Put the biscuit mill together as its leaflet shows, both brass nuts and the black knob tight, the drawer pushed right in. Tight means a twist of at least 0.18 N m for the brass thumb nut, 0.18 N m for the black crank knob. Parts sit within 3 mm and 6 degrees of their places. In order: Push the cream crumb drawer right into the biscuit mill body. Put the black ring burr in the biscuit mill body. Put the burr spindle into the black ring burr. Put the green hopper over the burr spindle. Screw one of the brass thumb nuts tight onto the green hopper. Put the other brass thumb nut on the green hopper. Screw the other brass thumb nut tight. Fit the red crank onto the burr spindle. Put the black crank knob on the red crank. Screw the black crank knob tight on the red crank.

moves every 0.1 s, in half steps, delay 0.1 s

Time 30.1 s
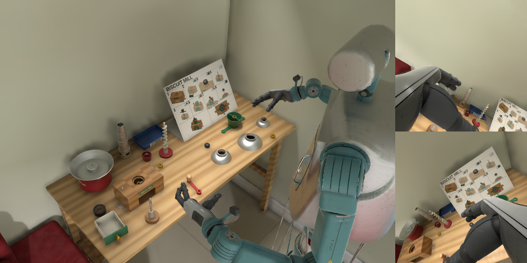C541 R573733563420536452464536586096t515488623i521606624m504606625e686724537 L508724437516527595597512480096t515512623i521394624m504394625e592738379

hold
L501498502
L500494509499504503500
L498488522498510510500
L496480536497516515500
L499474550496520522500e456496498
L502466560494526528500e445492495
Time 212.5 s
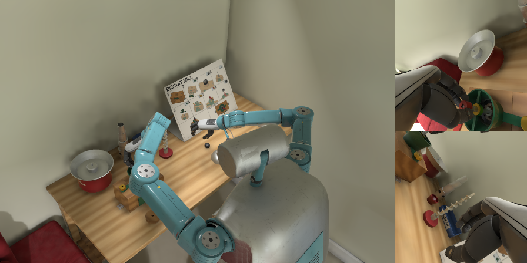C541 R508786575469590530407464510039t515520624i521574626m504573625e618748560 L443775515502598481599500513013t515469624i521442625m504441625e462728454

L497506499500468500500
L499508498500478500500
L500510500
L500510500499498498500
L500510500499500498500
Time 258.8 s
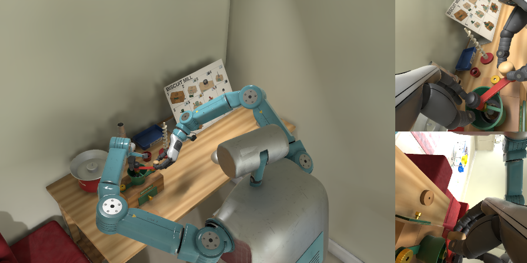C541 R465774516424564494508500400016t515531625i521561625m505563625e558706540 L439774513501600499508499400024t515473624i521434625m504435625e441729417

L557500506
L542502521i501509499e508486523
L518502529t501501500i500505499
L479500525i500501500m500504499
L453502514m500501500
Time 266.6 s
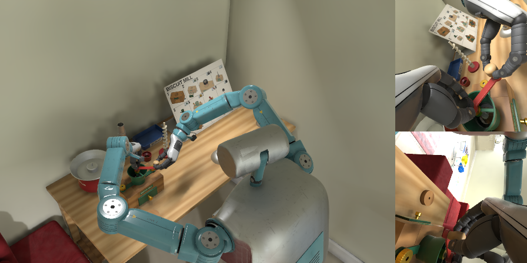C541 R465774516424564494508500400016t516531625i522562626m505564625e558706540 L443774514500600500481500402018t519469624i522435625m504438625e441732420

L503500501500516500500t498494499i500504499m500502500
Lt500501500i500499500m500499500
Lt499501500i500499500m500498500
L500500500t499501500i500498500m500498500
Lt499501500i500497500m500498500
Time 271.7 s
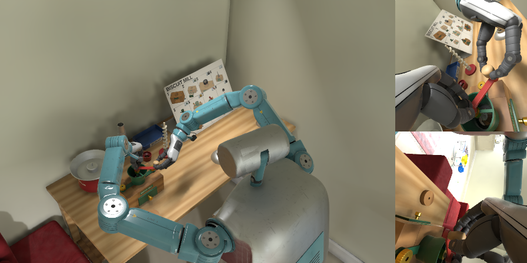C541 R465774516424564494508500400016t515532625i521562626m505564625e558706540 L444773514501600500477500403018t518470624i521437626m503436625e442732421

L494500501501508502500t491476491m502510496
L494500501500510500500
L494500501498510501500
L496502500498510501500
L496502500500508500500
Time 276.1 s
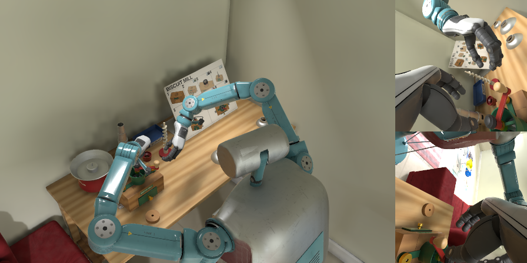C541 R475759517442581503506508400046t515517625i522577626m504579625e565694535 L450753508478590537462527411049t515485624i521421626m504421626e440728400

R502474504508504477500e478492471
R503488501505502488500e488496486
R502496499
hold
hold
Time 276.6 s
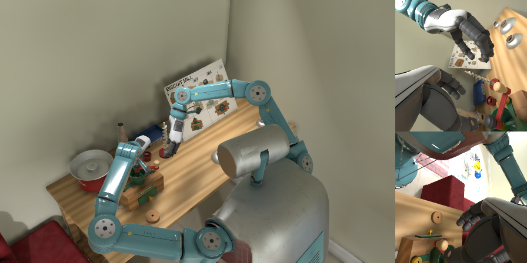C541 R477753518459590511505514401049t515515625i522579626m504580625e560692528 L450753508478590537462527411049t515485624i521421626m504421626e440728400

hold
hold
hold
hold
hold
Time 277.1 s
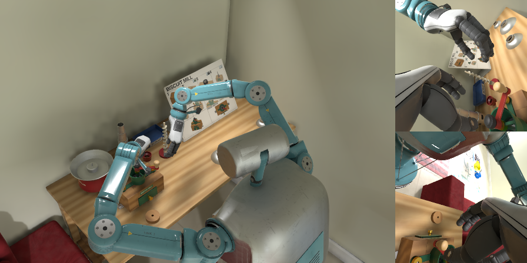C541 R477754518459590510505514401049t515515625i522579626m504580625e560692528 L450753508478590537462527411049t515485624i521421626m504421626e440728400

hold
hold
hold
hold
hold
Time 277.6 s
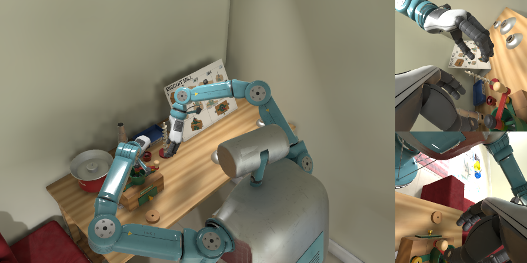C541 R477754518459590510505514401049t515515625i522579626m504580625e560692528 L450753508478590537462527411049t515485624i521421626m504421626e440728400

done
